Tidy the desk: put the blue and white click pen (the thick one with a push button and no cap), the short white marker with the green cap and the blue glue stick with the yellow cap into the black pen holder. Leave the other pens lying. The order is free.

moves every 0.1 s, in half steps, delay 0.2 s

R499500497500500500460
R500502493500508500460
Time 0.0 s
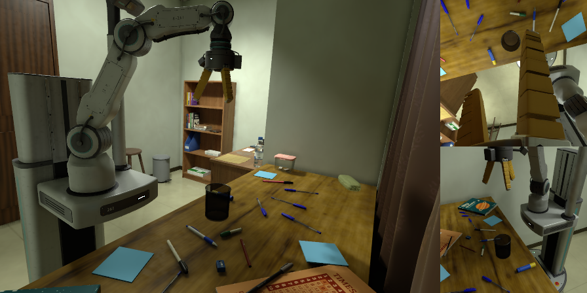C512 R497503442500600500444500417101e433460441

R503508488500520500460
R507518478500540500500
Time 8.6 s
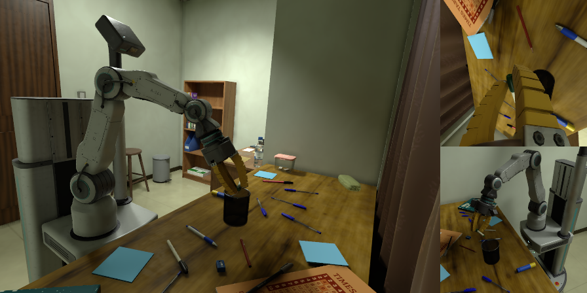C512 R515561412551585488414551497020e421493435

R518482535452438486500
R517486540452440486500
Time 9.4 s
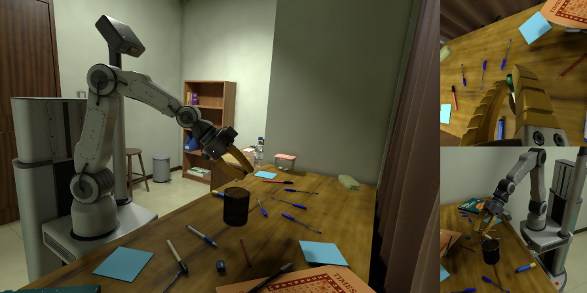C512 R523554428577564492472523407020e414491439

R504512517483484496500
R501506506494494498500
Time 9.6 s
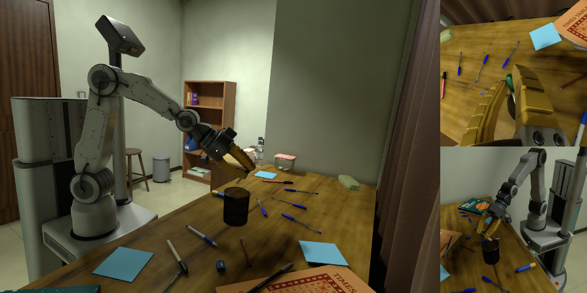C512 R524554433580559495488508401020e415491439

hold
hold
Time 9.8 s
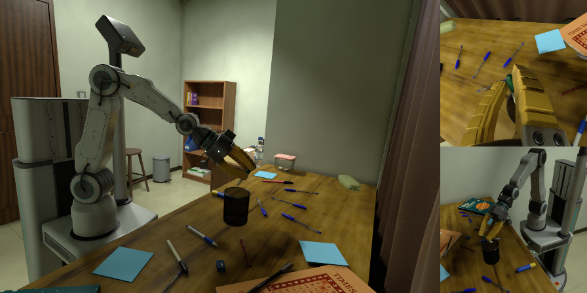C512 R525556434582558496494501400020e415491439

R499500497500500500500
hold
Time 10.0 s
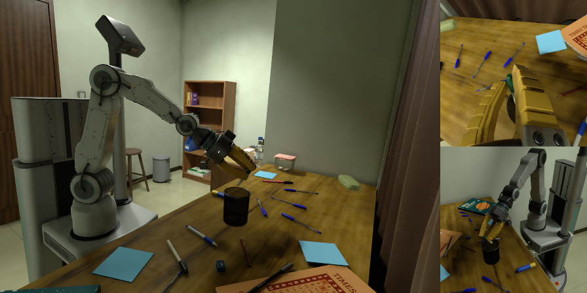C512 R525556435582557496496500400020e416491439

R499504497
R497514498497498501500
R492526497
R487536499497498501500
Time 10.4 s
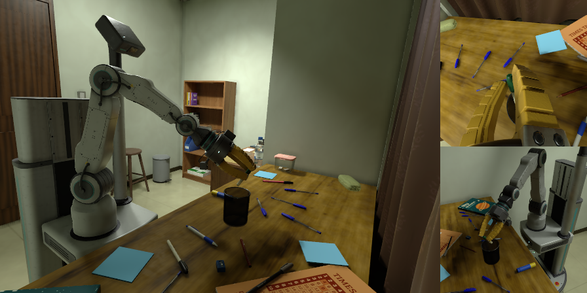C512 R525556435582557496496500400020e416491439

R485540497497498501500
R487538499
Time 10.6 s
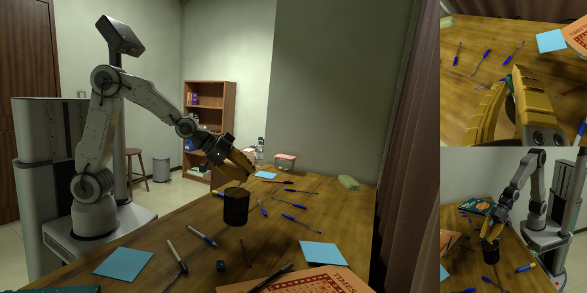C512 R524559435582558496497498400020e416492439

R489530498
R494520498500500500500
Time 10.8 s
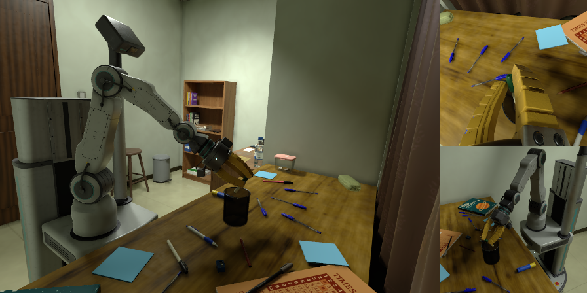C512 R523562435582558496497498400020e417492439

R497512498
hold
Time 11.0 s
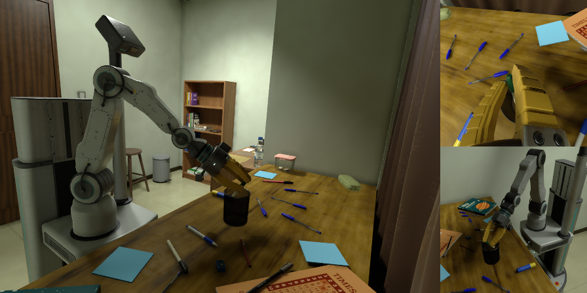C512 R521567435582558496498497400020e418492439

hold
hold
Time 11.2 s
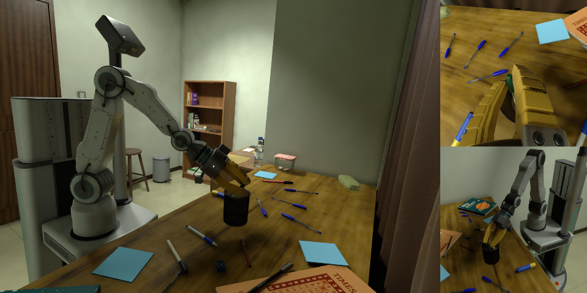C512 R521568435582558496498497400020e419492439

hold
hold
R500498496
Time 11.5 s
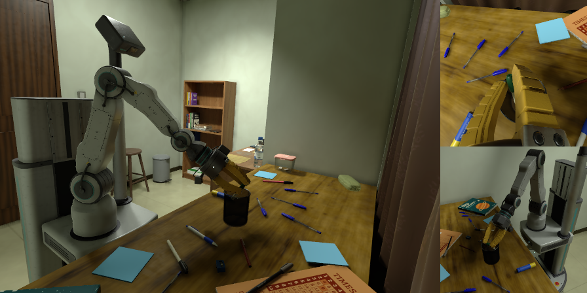C512 R521568435582558496498497400020e419492439

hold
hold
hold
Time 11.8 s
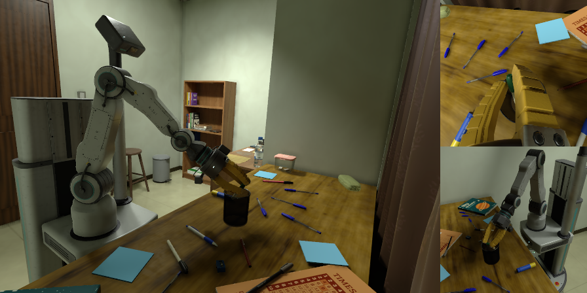C512 R521568435582558496498497400020e419492439

R499500497500500500511
hold
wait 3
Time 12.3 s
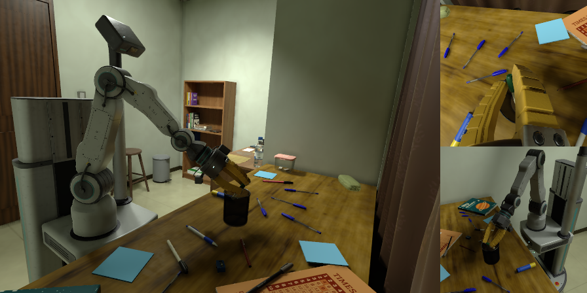C512 R521568435582558496498497400020e419492439

hold
hold
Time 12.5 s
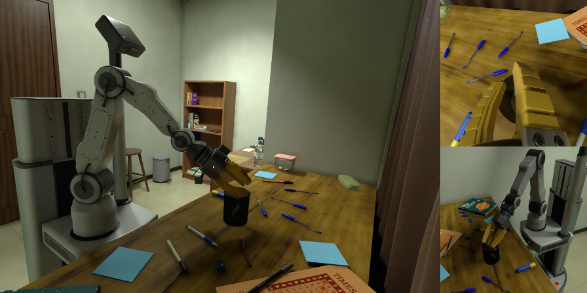C512 R521568435582558496498497400029e419492439

hold
R490482505504500505500
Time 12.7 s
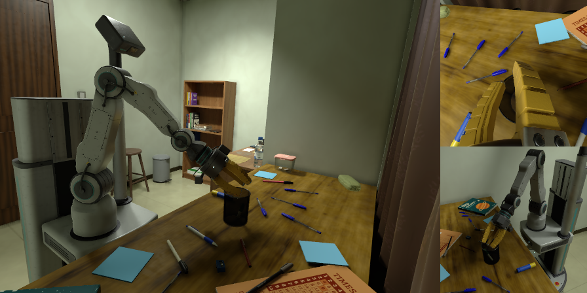C512 R521568435582558496498497400031e419492439

R481464514507502514500
R475464531517506530500
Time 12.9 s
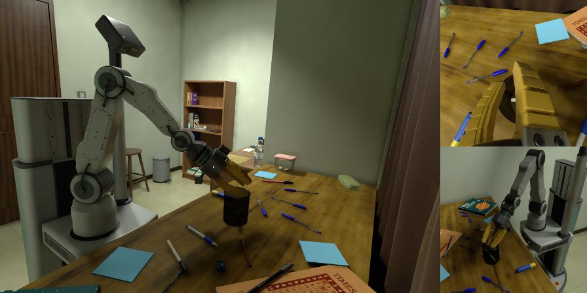C512 R521568435582558496498497400031e419492439

R478478550524510544517
R481492559524514551500
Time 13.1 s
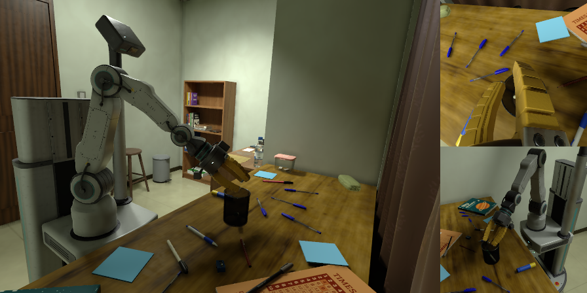C512 R519564436579561497497499400031e415491440

R482506565523518553500
R484520568522524555500
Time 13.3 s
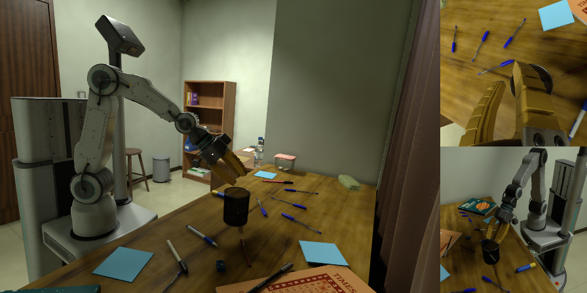C512 R517562442569573501493507400031e414491440

R484530573516528556500
R485544576510530554500
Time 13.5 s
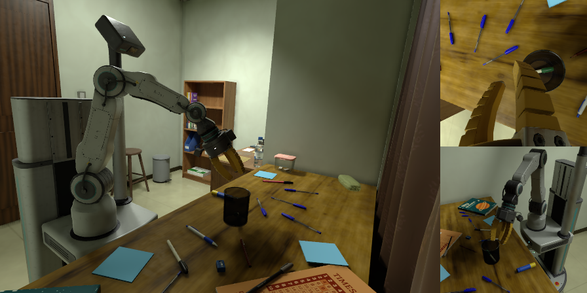C512 R515562448554584503485514402036e419492442

R484556577504532553500
R485574571499532547500
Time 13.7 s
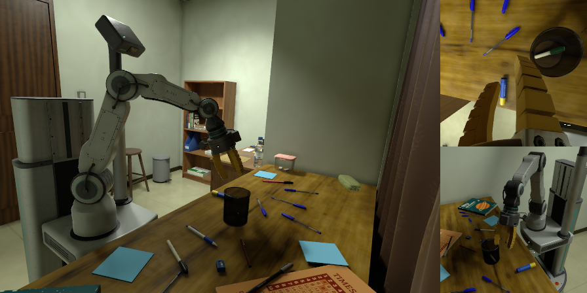C512 R514565456536593505471516405049e427495444

R487586561496528536500
R492574535496518521500
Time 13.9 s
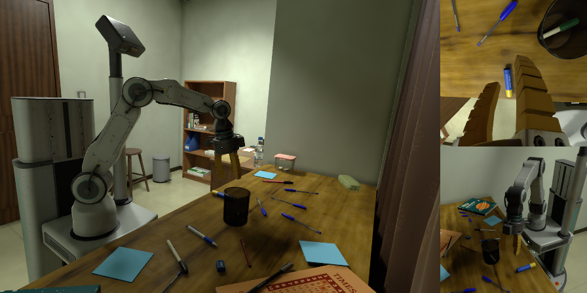C512 R512571464517598503458511410049e437500448

R496548514497508508500
R497522501
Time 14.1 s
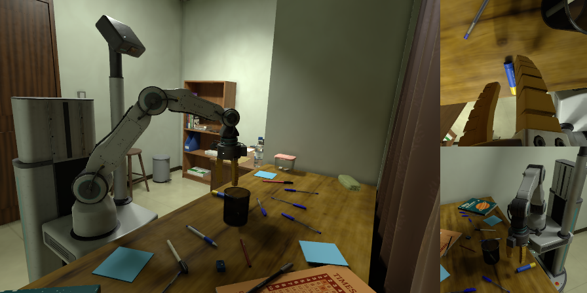C512 R511577470506600501449504414049e446506453

hold
R499500497
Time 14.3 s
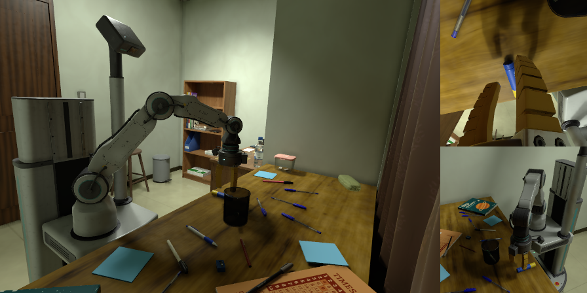C512 R511586473499600500444499417049e449508455

hold
R499502497500500500500
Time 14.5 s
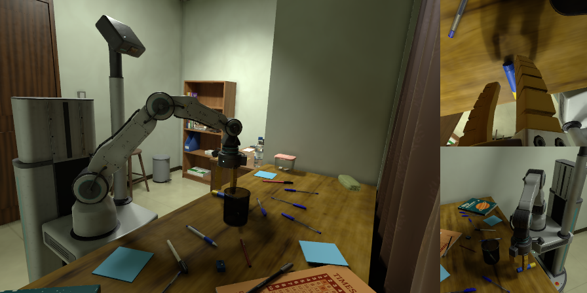C512 R511587473500600500444500417049e449509455

R501518498
R501536498
R500542500
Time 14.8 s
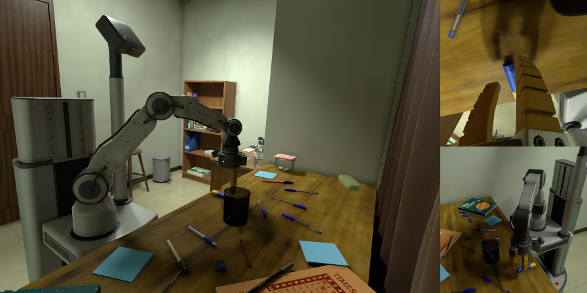C512 R511587473500600500444500417049e449509455

R500536500
R500526500
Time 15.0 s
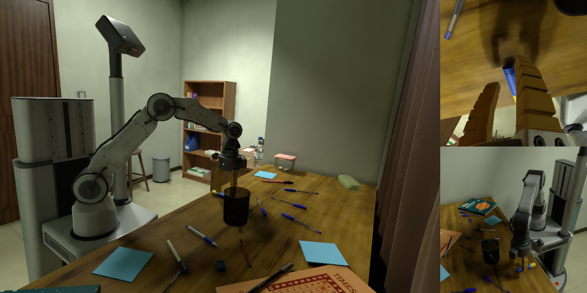C512 R511591473499600500444499417049e450510455

R499516497
R499508497
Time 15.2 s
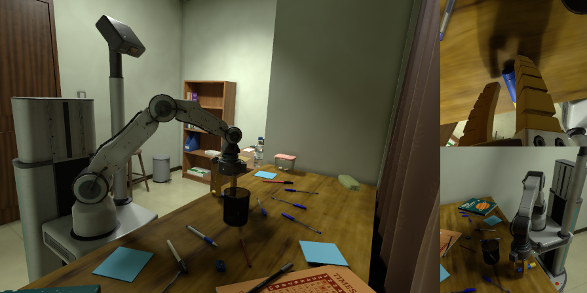C512 R511595473500600500444500417049e451510456

hold
hold
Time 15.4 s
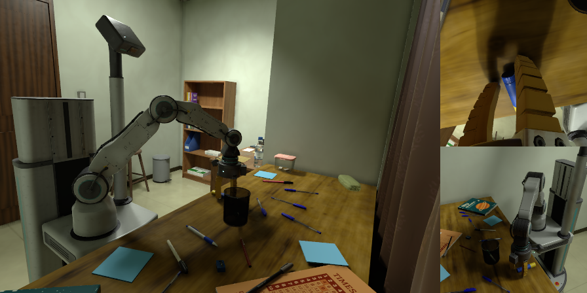C512 R511597473500600500444500417049e452511456

R499498497500500500474
hold
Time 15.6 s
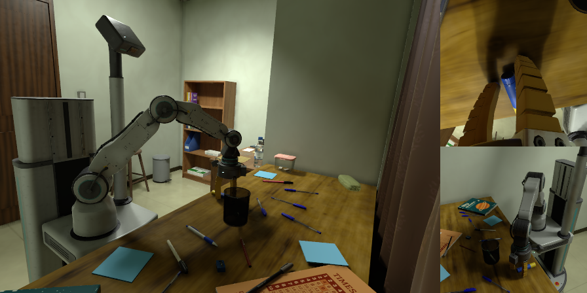C512 R511597473500600500444500417049e452511456

hold
hold
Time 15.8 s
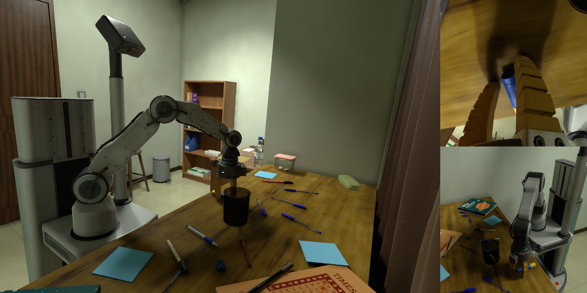C512 R511597473500600500444500417049e452511456

R500500500
hold
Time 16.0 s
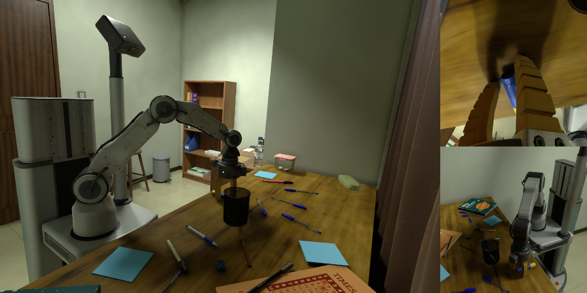C512 R511597473500600500444500417048e452511456

hold
hold
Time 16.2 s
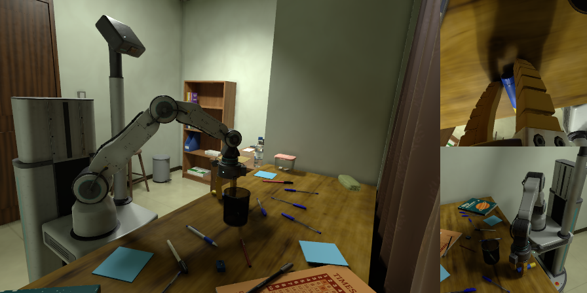C512 R511597473500600500444500417035e452511456

R499496497
R499478497501498498500
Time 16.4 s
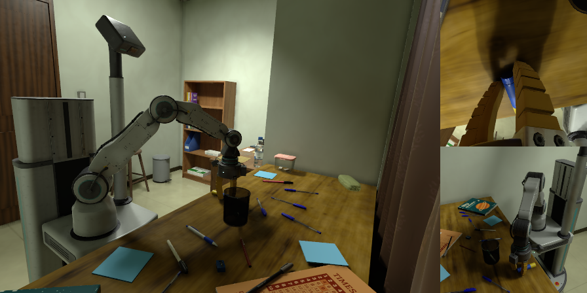C512 R511597473500600500444500417030e452511456

R502452494502496494500
R504418483504488486500
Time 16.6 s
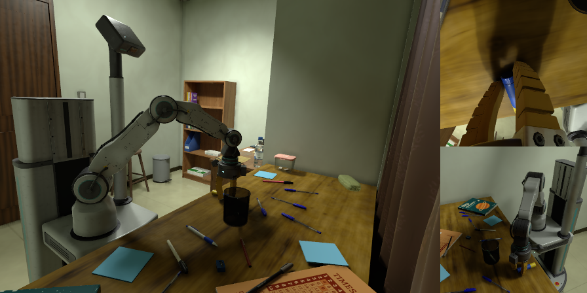C512 R511596473500600500445500417030e452511456

R508392472505478474500
R513388458505472463500
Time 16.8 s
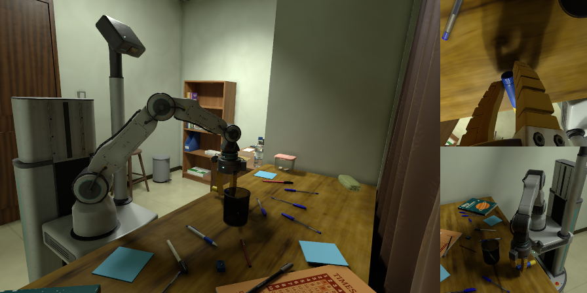C512 R511590472503600501446502416030e450509455

R516398449501468453500
R520414444496470450500
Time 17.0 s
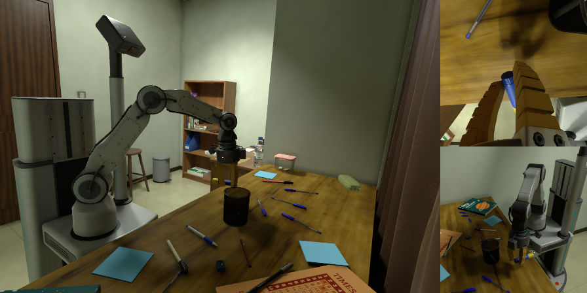C512 R512578469514599503455509411030e443504452

R520426439493472448500
R522440436489478447500
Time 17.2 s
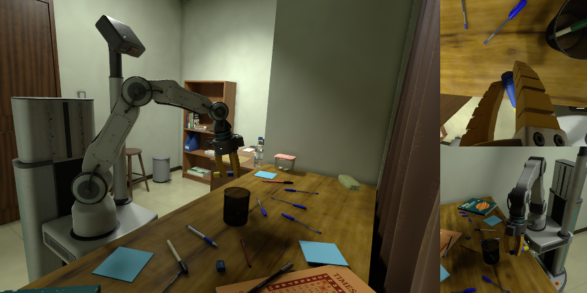C512 R514567464531595506469516406030e434498448

R522448433486482448500
R524458430482486450500
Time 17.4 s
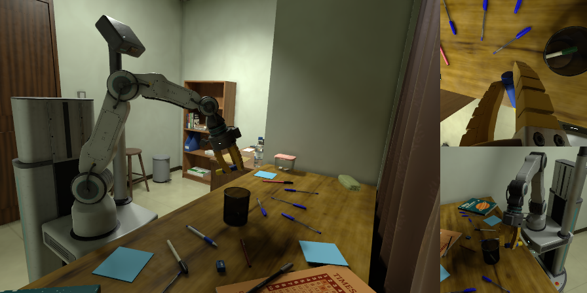C512 R516560458548587507481518403030e425494445

R523466427479490448500
R523476427479496451500
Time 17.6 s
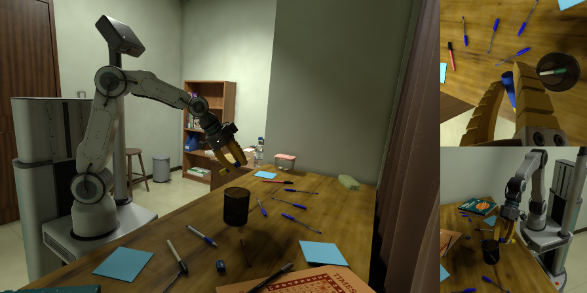C512 R519555452563577506491515402030e417492442

R521484430480500456500
R516494446485502469500
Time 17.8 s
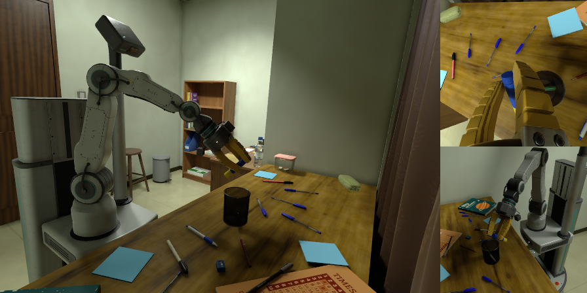C512 R521552444577564502496508400030e413491441

R509504463491504480500
R504506479
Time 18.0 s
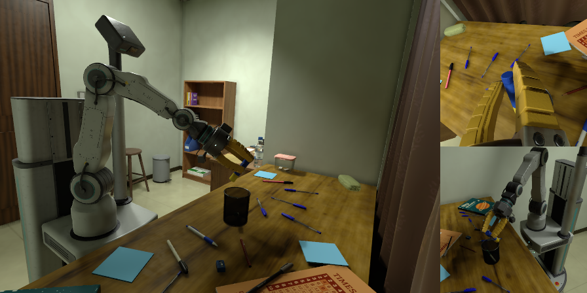C512 R523551438585553498497502400030e411491440

R501502491499502497500
hold
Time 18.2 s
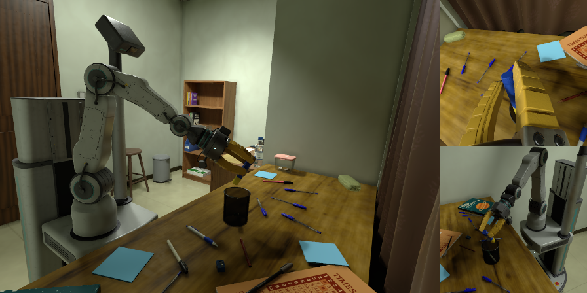C512 R524551435587548496496500400030e412491440

R499500497
R499502497
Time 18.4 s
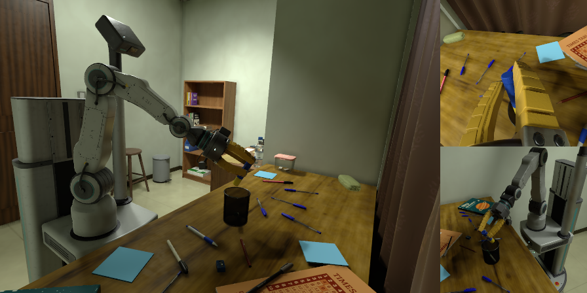C512 R524551434588547496496499400030e412491439

R497512498
R494524498500500500500
R489538498
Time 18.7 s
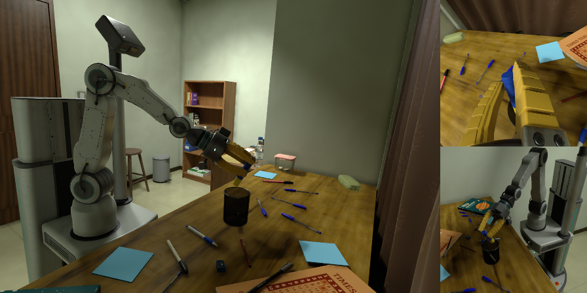C512 R524551434588547496496499400030e412491439

R487546499
R487546499
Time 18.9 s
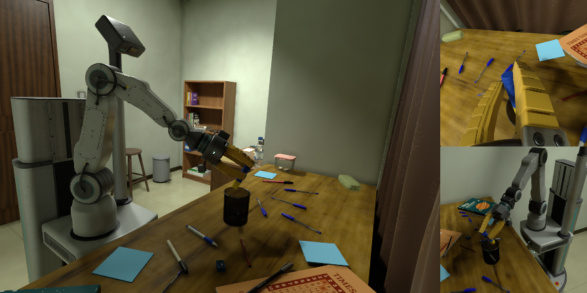C512 R523555434588547496496499400030e413491439

R489540498
R494530498
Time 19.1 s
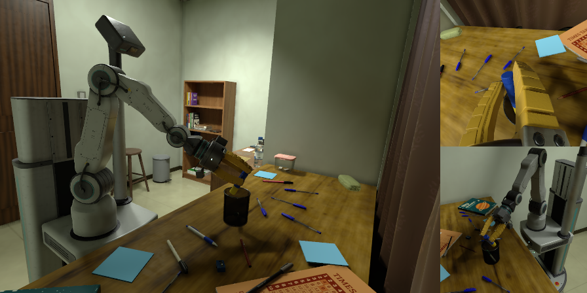C512 R522559434588547496496499400030e414491439

R497518498
hold
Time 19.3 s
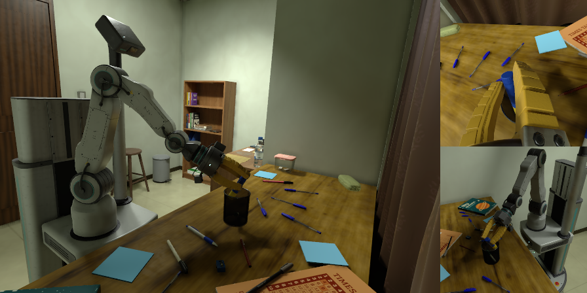C512 R521563435588547496496499400030e416492439

hold
hold
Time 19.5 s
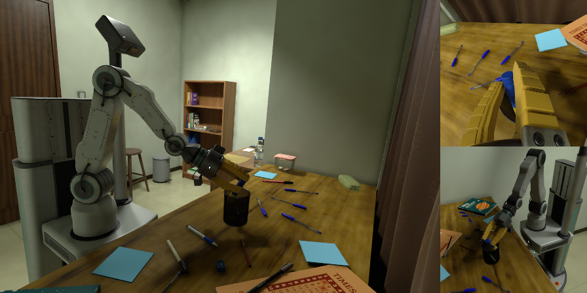C512 R520566435588547496496499400030e418492439

R498500499500500500510
hold
hold
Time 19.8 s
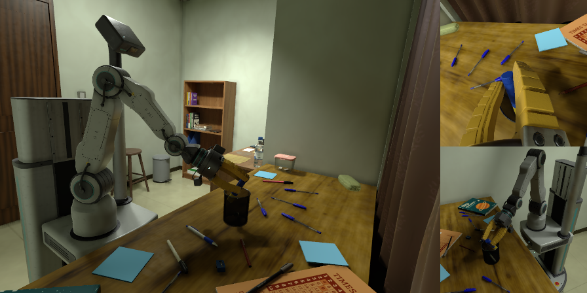C512 R520566435588547496496499400030e418492439

hold
hold
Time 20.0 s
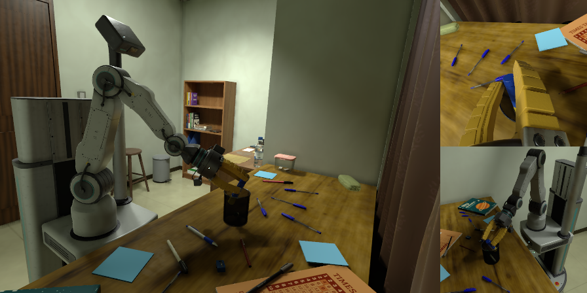C512 R520566435588547496496499400037e418492439

hold
hold
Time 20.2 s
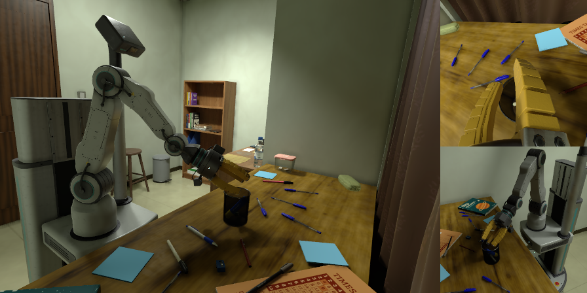C512 R520566435588547496496499400039e418492439

hold
R490482494501502506500
R480468487503504514500
R470466473509510527500
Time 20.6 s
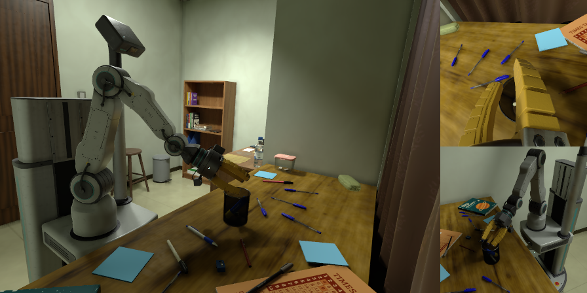C512 R520566435588547496496499400039e418492439

R466478461513516539496
R464490453516522546500
